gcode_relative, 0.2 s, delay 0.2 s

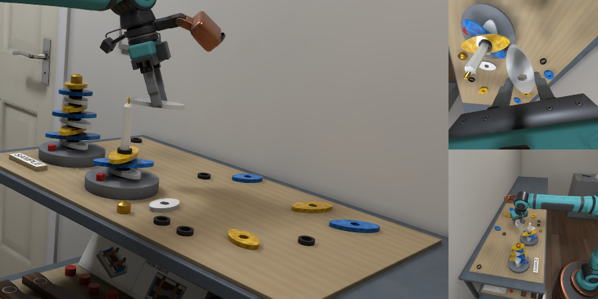R 692 114 190, 27 -21 -94, 62 78 1, 44. Base. Camera 61 -1079 417, 55 80 -23, 84 -54 11

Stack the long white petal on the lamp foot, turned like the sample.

G91 G1 X-19.1 Y-9.0 Z19.5 A-0.1 B-0.4 C-7.7 S33.9
